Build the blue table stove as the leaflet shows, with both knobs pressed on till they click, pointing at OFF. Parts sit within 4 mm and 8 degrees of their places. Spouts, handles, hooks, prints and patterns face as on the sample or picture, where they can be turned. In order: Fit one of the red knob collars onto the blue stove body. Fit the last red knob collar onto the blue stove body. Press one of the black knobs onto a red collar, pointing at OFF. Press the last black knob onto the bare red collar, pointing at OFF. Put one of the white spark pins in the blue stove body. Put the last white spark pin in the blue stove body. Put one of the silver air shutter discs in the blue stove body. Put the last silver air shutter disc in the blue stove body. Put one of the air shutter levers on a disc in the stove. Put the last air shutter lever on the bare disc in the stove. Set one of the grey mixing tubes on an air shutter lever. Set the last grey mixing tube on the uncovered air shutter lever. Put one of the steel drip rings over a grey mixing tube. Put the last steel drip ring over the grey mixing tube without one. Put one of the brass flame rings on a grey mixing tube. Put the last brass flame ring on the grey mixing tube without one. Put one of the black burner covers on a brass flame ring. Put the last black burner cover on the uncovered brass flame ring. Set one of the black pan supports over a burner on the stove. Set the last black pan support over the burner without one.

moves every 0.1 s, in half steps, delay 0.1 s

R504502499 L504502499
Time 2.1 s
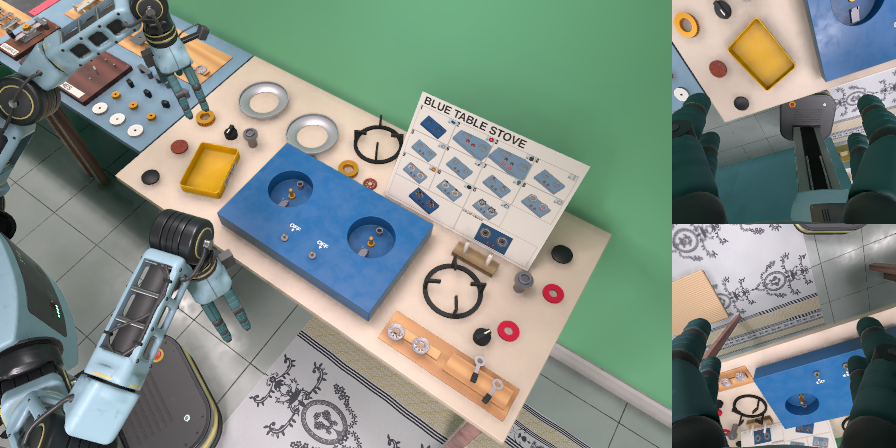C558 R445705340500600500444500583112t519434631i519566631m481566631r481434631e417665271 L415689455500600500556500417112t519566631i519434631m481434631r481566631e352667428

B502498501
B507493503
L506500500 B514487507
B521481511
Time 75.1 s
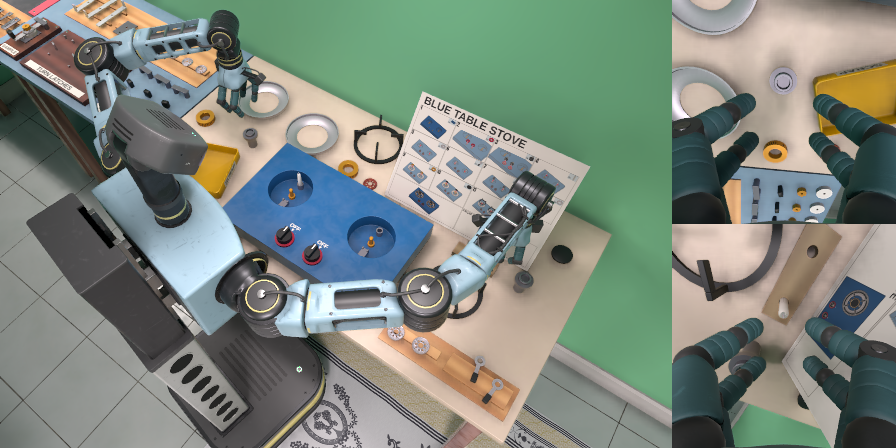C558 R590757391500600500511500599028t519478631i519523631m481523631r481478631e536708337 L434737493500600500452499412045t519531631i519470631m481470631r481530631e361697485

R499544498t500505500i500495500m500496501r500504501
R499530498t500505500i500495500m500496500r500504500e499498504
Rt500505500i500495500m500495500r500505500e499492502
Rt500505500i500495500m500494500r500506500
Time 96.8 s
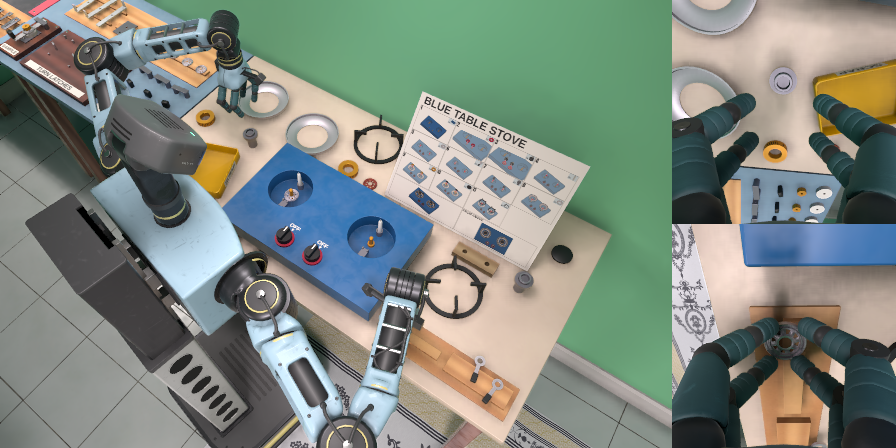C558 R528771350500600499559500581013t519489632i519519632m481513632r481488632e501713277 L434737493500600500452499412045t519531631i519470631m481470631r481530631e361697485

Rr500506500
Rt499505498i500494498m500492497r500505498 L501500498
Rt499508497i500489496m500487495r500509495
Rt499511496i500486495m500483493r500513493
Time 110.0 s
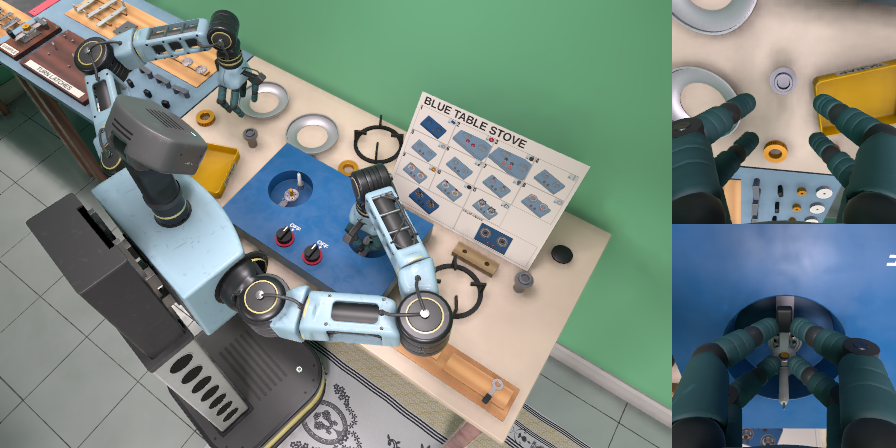C558 R514760402499600500418499557007t519489631i519512631m481511631r481489631e535706326 L434737493500600500452499412045t519531631i519470631m481470631r481530631e361697485

R499526496
R499522496
R501518496
hold
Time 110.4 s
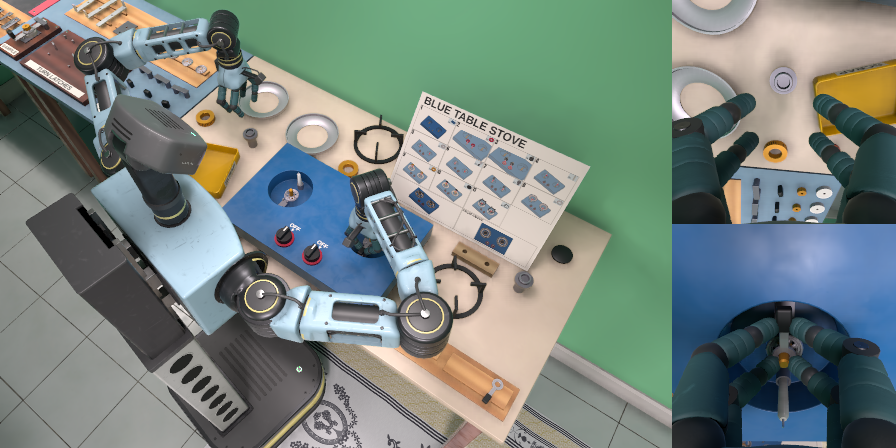C558 R513763402500600500418500557007t519489631i519512631m481511631r481489631e535707326 L434737493500600500452500412045t519531631i519470631m481470631r481530631e361697485

hold
Ri500486494m500487494r500513494
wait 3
R501502498t500506498i500489496m500490496r500510496
R501500498t500502499i500496499m500497499r500503499
Rt500499500i500501500m500501500r500499500
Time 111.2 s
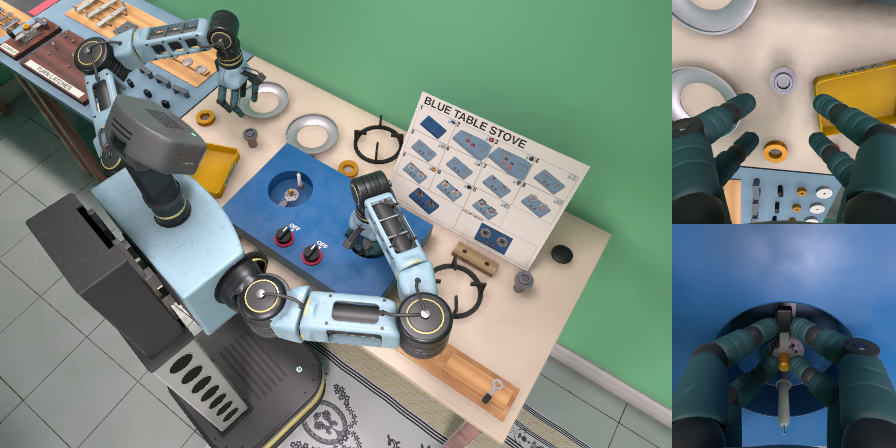C558 R513764402499600500418499557007t519489631i519512631m481511631r481489631e535708326 L434737493500600500452499412045t519531631i519470631m481470631r481530631e361697485

Rt500497500i500503500m500503500r500496500
Rt500495500i500505500m500505500r500494500
R499498496t500494500i500506500m500507500r500493500
R499478496t500496500i500504500m500505500r500495500
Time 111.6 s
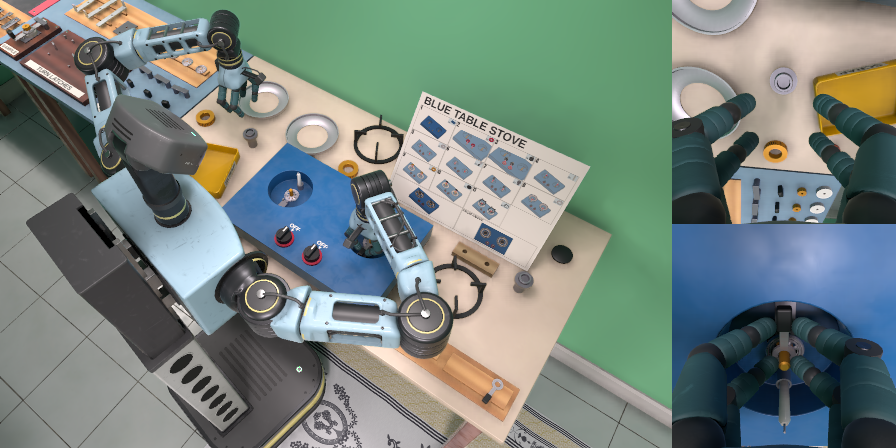C558 R514764402499600500418499557015t519485631i519516631m481514631r481485631e535707326 L434737493500600500452499412045t519531631i519470631m481470631r481530631e361697485

R501454496i500502500
R507426488r500499500
R518412476
R537426449500502500500e489472464
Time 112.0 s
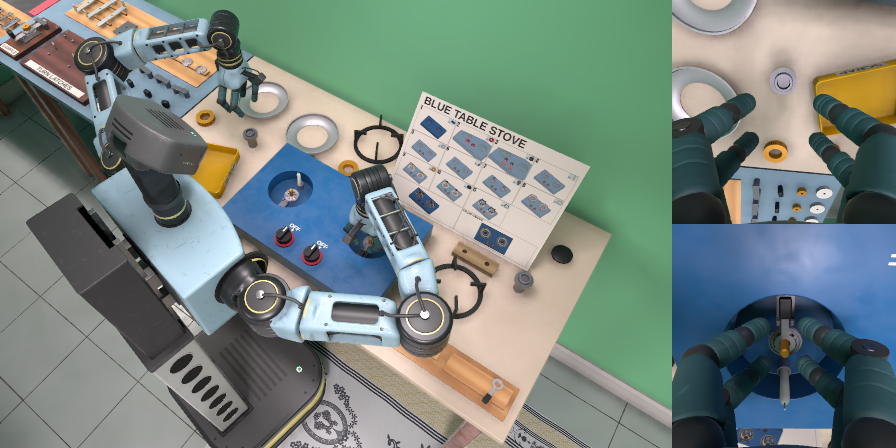C558 R514755401500600500418500557021t519482631i519519632m481518631r481482631e535704324 L434737493500600500452499412045t519531631i519470631m481470631r481530631e361697485

R558452422
R571480403500504500500
R575498396500504500500
R577508395498506499500
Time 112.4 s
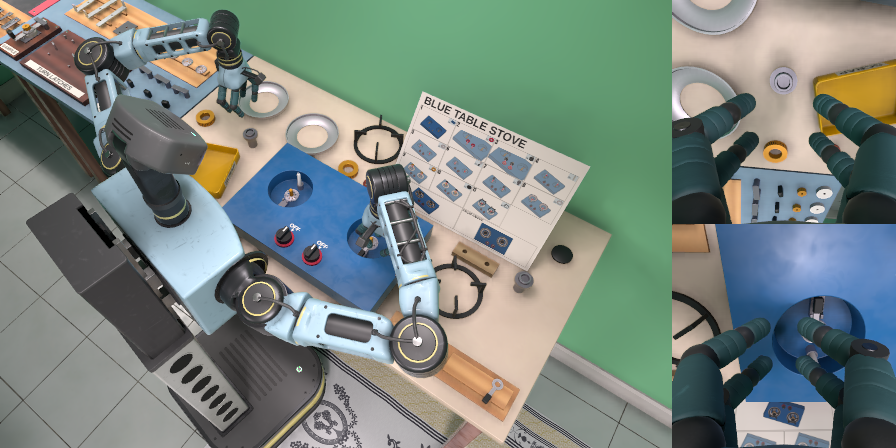C558 R524746388499600501419499558021t519482631i519519632m481518631r481482631e529705308 L434737493500600499452499412045t519531631i519470631m481470631r481530631e361697485

R577514395498506499500
R575518396498506499500
R575520396498506499500
R577522395498506499500
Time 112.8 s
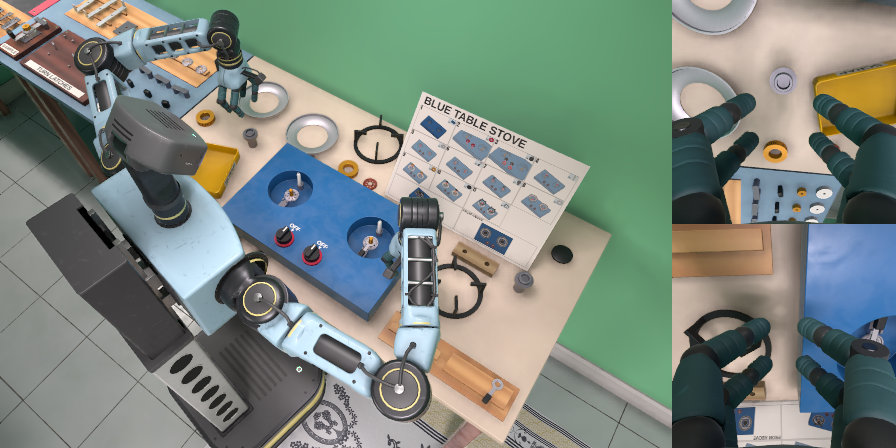C558 R537748371500600501421499561021t519482631i519519632m481518631r481482631e521709294 L434737493500600499452499412045t519531631i519470631m481470631r481530631e361697485

R577522395498506499500
R577522395500506500500
R577522395499508498500
R577524395
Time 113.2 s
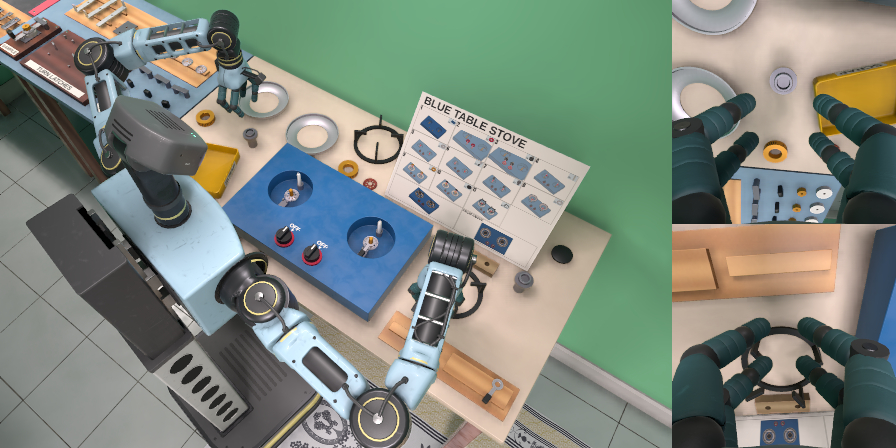C558 R548751356499600500423499563021t519482631i519519632m481518631r481482631e515711287 L434737493500600499452499412045t519531631i519470631m481470631r481530631e361697485

R577524395498506499500e478510482 Le491508498
R577526395498506499500e484510488
R576526398498506499500
R574530398498506499500
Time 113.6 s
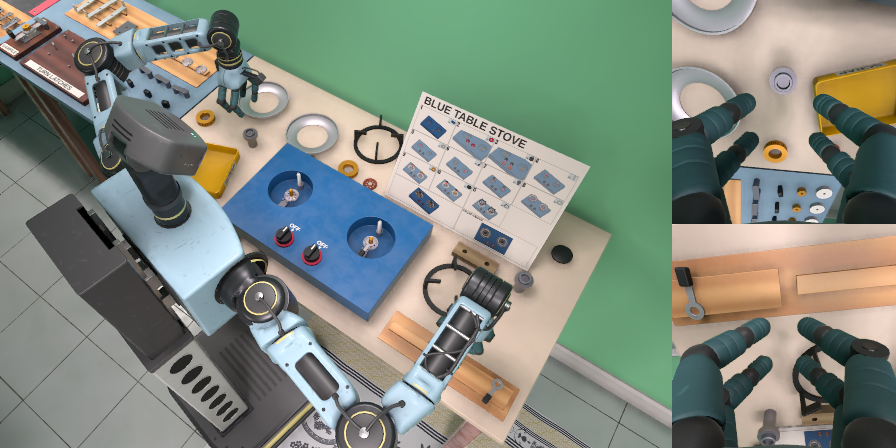C558 R563755336499600501425499567021t519482631i519519632m481518631r481482631e509712283 L434737493500600499452499412045t519531631i519470631m481470631r481530631e361697485

R571532402
R561534417499504498500
R546534438
R528526462
